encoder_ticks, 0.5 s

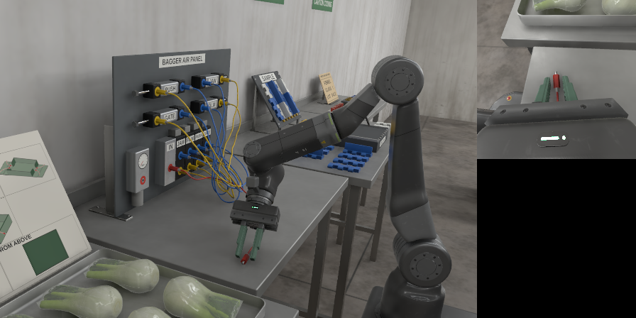R joints -16 23 95 50 66 -106, 425 228 17, -12 70 -70, 99 16 0, 24. Torso joints 295. Base. Camera 52 1123 538, 40 -87 -29, -90 -43 6
1862,2310,3124,2620,2803,841,24,295,0,0,2048

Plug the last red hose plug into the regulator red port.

1862,2310,3124,2620,2802,841,0,295,0,0,2048
